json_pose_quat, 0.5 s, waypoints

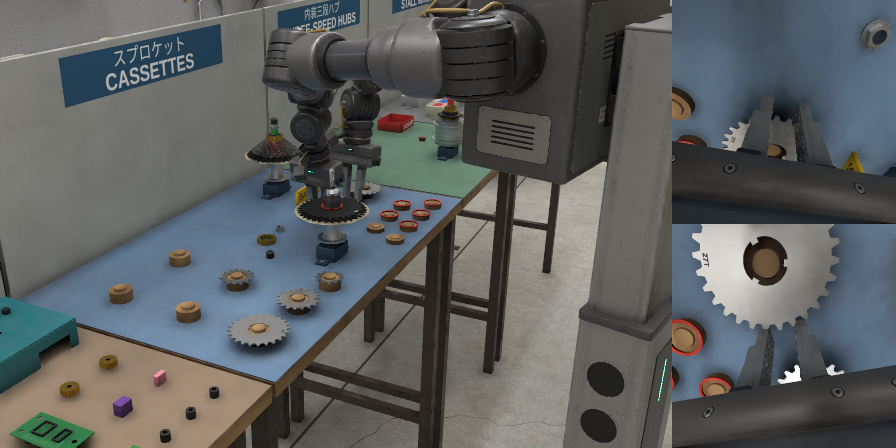R 595 -128 35, -2 15 -99, 99 12 0, 22. L 580 0 35, 1 -15 -99, 99 12 0, 22. Base. Camera -458 1182 648, 60 -71 -38, -77 -64 0
{"right": {"position": [0.595, -0.128, 0.035], "rotation": [0.059, -0.663, -0.744, -0.051], "gripper": 0.022}, "left": {"position": [0.580, 0.000, 0.035], "rotation": [0.056, 0.663, 0.745, -0.051], "gripper": 0.022}, "base": [0.000, 0.000, 0.000]}

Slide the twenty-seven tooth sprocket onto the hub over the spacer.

{"right": {"position": [0.583, -0.085, 0.123], "rotation": [0.064, -0.662, -0.745, -0.059]}, "left": {"position": [0.562, 0.030, 0.124], "rotation": [0.063, 0.663, 0.744, -0.057]}}
